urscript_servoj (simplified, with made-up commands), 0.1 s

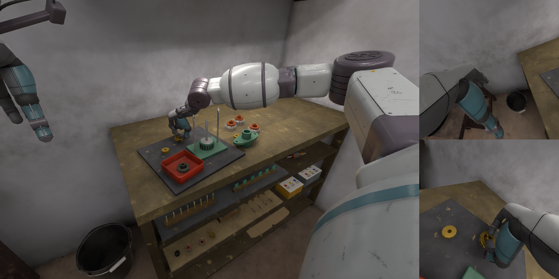R joints -21 103 47 102 71 -46 40, 763 -534 32, 2 0 -100, 99 -11 2, 3, tips 23 38 133, 28 69 135, 9 54 81. L joints 141 20 -80 103 70 -96 81, 722 -110 282, 0 0 -100, -100 0 0, 119, tips 22 14 152, 30 -130 154, 6 -130 154. Torso joints 277. Camera 234 -71 448, 52 -67 -53, -79 -61 0
right: servoj([-0.3591, 1.8005, 0.8229, 1.7823, 1.2395, -0.8045, 0.7015])
right: rq_move(249)
right: set_thumb([0.023, 0.038, 0.133])
right: set_index([0.028, 0.069, 0.135])
right: set_middle([0.009, 0.054, 0.081])
left: servoj([2.4691, 0.3460, -1.4010, 1.8023, 1.2292, -1.6830, 1.4065])
left: rq_move(0)
left: set_thumb([0.022, 0.014, 0.152])
left: set_index([0.030, -0.130, 0.154])
left: set_middle([0.006, -0.130, 0.154])
set_torso([0.277])

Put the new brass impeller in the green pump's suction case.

right: servoj([-0.2889, 1.7907, 0.8397, 1.7885, 1.2943, -0.8804, 0.6526])
right: rq_move(255)
right: set_thumb([0.026, 0.049, 0.129])
right: set_index([0.030, 0.059, 0.130])
right: set_middle([0.009, 0.055, 0.078])
left: servoj([2.4692, 0.3464, -1.4009, 1.8032, 1.2292, -1.6833, 1.4071])
